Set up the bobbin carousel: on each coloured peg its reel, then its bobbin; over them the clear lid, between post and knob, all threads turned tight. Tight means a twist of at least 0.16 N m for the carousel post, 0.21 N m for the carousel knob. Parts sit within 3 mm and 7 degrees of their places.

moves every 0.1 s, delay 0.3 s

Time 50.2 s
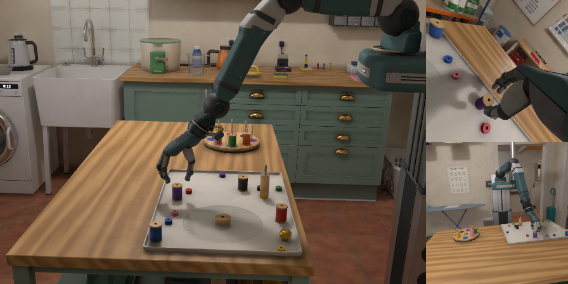C518 R477636583500600500402500481042t515518625i524576626m506576625e550507600

R501503500
hold
hold
Rt501506500i500493500m500495500
hold
Rt500506500i500493500m500495500
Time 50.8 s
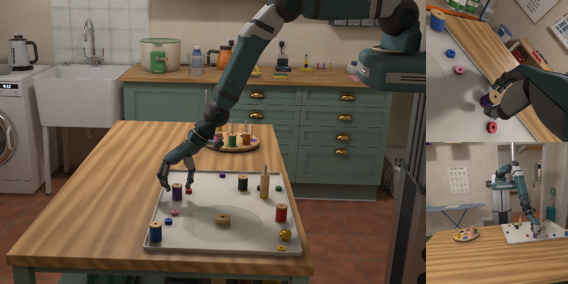C518 R477641582500600500402500481042t515518625i524576626m506576625e549513600

Rt500505500i500493500m500495500
Rt500504500i500493500m500495500
Rt500505500i500493500m500495500
Rt500501500i500497500m500499500
Rt500505499i499497499m500499499
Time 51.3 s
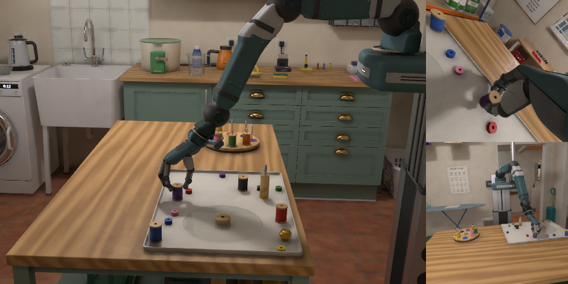C518 R477641582500600500402500481027t515525625i524566626m506569625e549513600

Rt501510497i499496498m500497498
Rt501512497i499494498m500495498
R500491500
R500474501t501511497i499493498m500494498
R504465511500502500500
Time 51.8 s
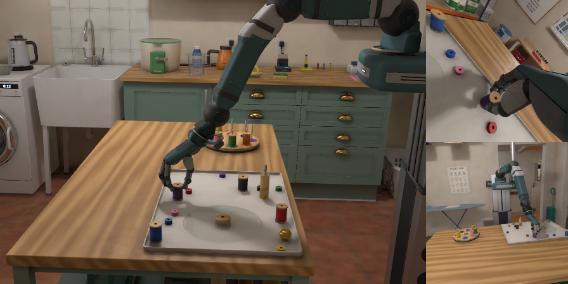C518 R477641582500600500402500481024t515527624i524564626m506567625e549513600

R512468528500504500500
R519476541500507500500
R522483548500508499500
R523489551500509499500
R523492552500510500500
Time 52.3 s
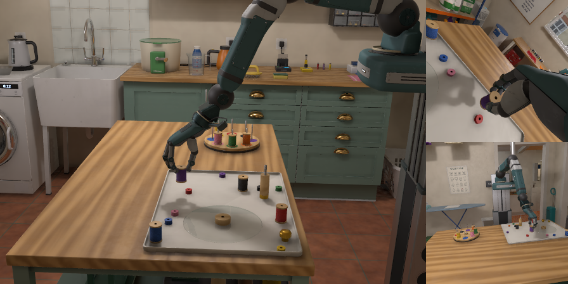C518 R480627590499600500401499485023t515527624i524563626m507567625e551500603

R523493553500510500500
R523494554500510499500
R522495553500511499500
R522495553500511500500
R523496553501511499500
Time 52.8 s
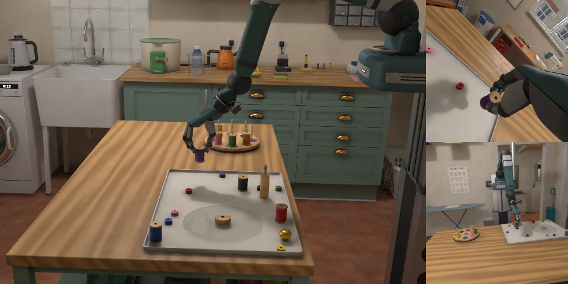C518 R493622616499600500400499503023t515527624i524563626m507567625e554488617

R523495554501511499500
R524495554500512500500
R524495554500513500500
R523495553500512500500
R523496553501512500500
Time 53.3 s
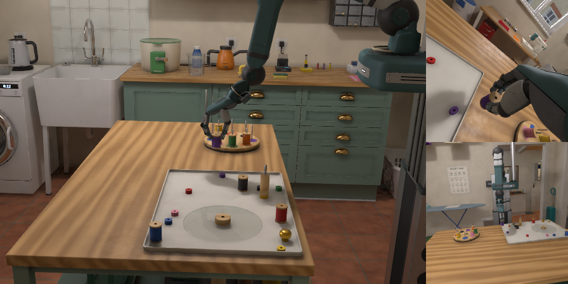C518 R505619643500600500403500524023t515527624i524563626m507567625e558482633

R524495554501512500500
R524495554500513499500
R524495554500513499500
R524496554500513500500
R525496553501512500500
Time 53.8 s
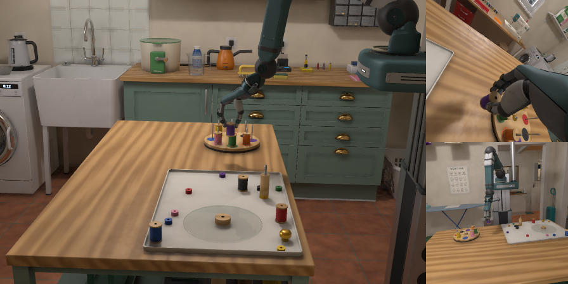C518 R518617670499600500411499545023t515527624i524563626m507567625e565479649

R525497553501512500500
R524498553500512500500t502511498m499495499
R524500553500512500500
R523504548500510499500
R518509537500507499500
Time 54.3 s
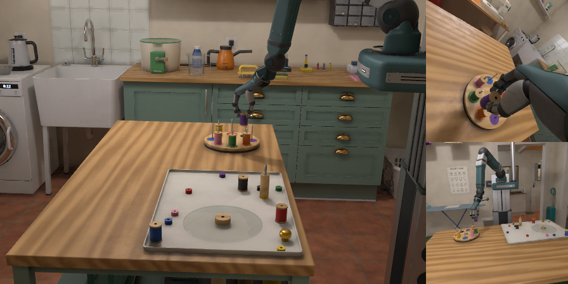C518 R531615697499600500424500565023t515527624i524563626m507567625e575478663

R512509524501505500500
R506505511
hold
hold
hold
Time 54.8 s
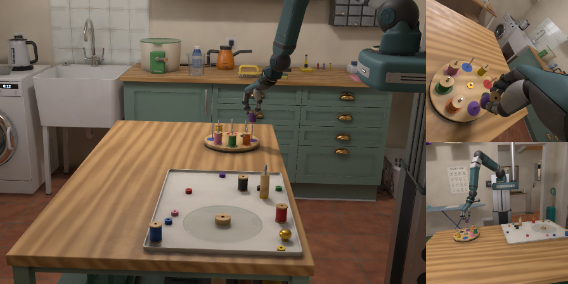C518 R540618716500600500434500575023t515527624i524563626m506567625e582482674

R499502500
R498504500
R498507500
R499510500
R500516500
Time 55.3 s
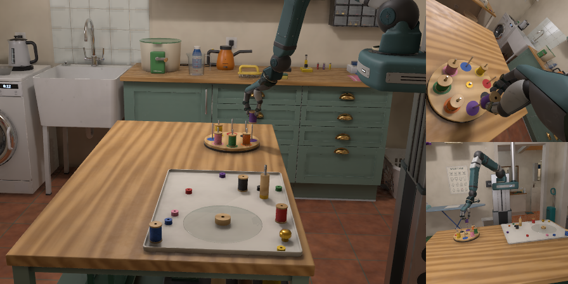C518 R540618717500600500434500575023t515527624i524563626m506567625e582483674

R501522500
R500527499
R500528499
R500524500
R501518500
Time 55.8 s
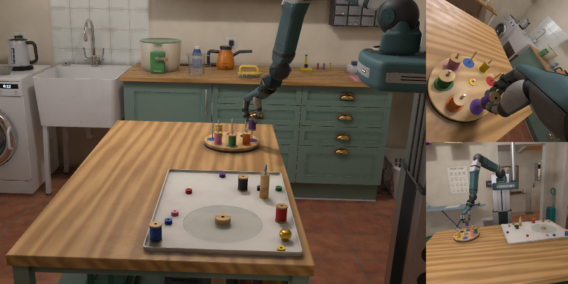C518 R540627717500600500434500575023t515527624i524563626m506567625e580489676

R501510500
R500503500
hold
hold
Rt500509498i499495499m500497499
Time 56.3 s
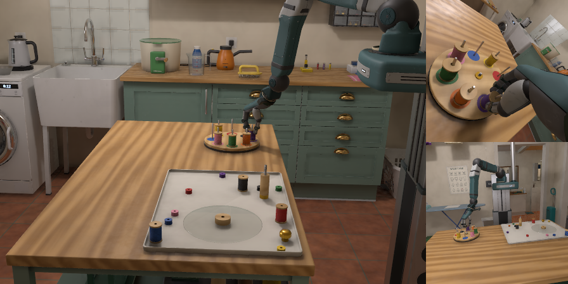C518 R540636717500600500434500575023t516527625i524563626m506566625e578499679

Rt500503500i500498500m500499500
Rt500499500i500501500m500501500
Rt500497500i500503500m500503500
Rt500495500i500505500m500505500
Rt500494500i500510500m500507500
Rt500497500i499507500m500503500
Ri499504500
hold
Rt500501500
